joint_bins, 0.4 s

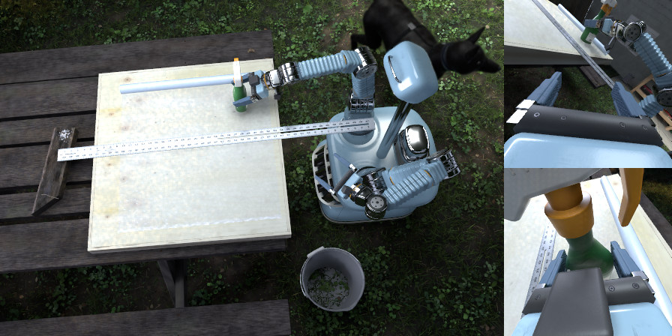R joints -82 24 -67 74 -20 40 24, 609 -87 882, 91 1 -42, 1 -100 0, 82. L joints 17 -37 -7 117 58 78 117, 302 234 841, 61 -78 -15, -69 -61 38, 94. Torso joints 99. Camera 550 877 2429, 1 -39 -92, -100 8 -5

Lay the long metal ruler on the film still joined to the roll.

126 128 126 132 127 124 130 255 128 128 128 128 128 128 128 255 128
